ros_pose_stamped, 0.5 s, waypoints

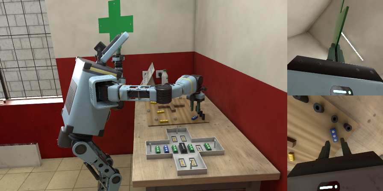R 611 -377 77, 0 -1 -100, 36 -93 1, 34. L 345 343 477, 7 3 100, -87 -49 8, 4. Base. Camera -249 -1416 635, 40 86 -32, 90 -43 -5
right_pose: {position: {x: 0.6107, y: -0.3771, z: 0.0769}, orientation: {x: 0.983, y: 0.181, z: -0.002, w: 0.003}}
right_gripper: {position: 0.0337}
left_pose: {position: {x: 0.3449, y: 0.3427, z: 0.4774}, orientation: {x: 0.021, y: 0.032, z: 0.864, w: 0.503}}
left_gripper: {position: 0.0039}
base: {forward: 0.0000, left: 0.0000, turn_left: 0.000}

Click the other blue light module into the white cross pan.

right_pose: {position: {x: 0.6119, y: -0.3745, z: 0.0276}, orientation: {x: 0.983, y: 0.181, z: -0.001, w: 0.003}}
left_pose: {position: {x: 0.3449, y: 0.3425, z: 0.4785}, orientation: {x: 0.023, y: 0.031, z: 0.864, w: 0.503}}
left_gripper: {position: 0.0004}
base: {forward: 0.0002, left: 0.0001, turn_left: 0.000}
